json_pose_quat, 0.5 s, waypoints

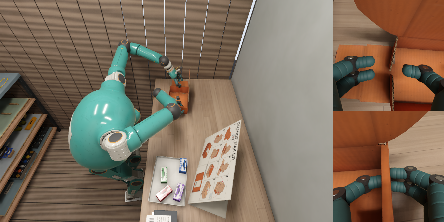R 487 139 29, 71 -26 -65, -33 -94 2, 5, tips 0 -13 129, 12 8 130, -12 8 131. L 527 370 86, 53 -17 -83, -28 -96 2, 40, tips 0 29 129, 12 -28 130, -12 -28 131. Base. Camera 203 -694 1030, 12 65 -75, 98 -20 -1
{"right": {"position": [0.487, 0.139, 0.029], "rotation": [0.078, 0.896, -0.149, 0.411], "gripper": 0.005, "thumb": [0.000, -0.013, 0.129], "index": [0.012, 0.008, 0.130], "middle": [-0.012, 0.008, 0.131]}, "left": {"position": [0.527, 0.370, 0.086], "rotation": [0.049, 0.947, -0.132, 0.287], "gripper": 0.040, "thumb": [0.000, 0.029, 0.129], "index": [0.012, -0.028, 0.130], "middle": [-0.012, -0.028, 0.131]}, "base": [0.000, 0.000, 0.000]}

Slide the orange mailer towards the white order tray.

{"right": {"position": [0.477, 0.090, 0.029], "rotation": [0.081, 0.894, -0.150, 0.414], "gripper": 0.000, "thumb": [0.000, -0.006, 0.125], "index": [0.012, 0.003, 0.127], "middle": [-0.012, 0.002, 0.127]}, "left": {"position": [0.537, 0.342, 0.086], "rotation": [0.058, 0.952, -0.161, 0.255], "gripper": 0.041, "index": [0.012, -0.027, 0.130], "middle": [-0.012, -0.029, 0.131]}}
